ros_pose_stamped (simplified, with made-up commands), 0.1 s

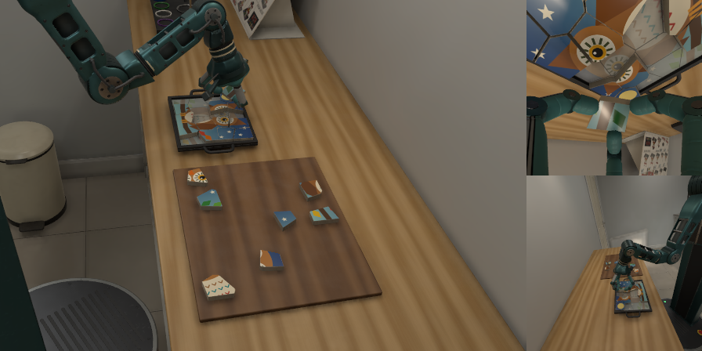R 531 -56 80, 37 33 -87, 8 92 39, 40, tips 0 -28 136, 24 14 136, -24 14 136. Base. Camera -249 -1008 809, 54 56 -63, 76 -65 7
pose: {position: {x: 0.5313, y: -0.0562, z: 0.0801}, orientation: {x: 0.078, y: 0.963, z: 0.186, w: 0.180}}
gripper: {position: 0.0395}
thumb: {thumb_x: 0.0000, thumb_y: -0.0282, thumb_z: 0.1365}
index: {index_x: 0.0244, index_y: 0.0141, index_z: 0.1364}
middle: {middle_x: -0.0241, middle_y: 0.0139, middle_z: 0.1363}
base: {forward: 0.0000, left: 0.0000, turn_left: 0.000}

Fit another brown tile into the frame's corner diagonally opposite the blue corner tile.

pose: {position: {x: 0.5087, y: -0.0061, z: 0.0709}, orientation: {x: -0.099, y: 0.980, z: 0.129, w: 0.117}}
gripper: {position: 0.0248}
thumb: {thumb_x: 0.0000, thumb_y: -0.0187, thumb_z: 0.1315}
index: {index_x: 0.0144, index_y: 0.0066, index_z: 0.1304}
middle: {middle_x: -0.0146, middle_y: 0.0074, middle_z: 0.1313}
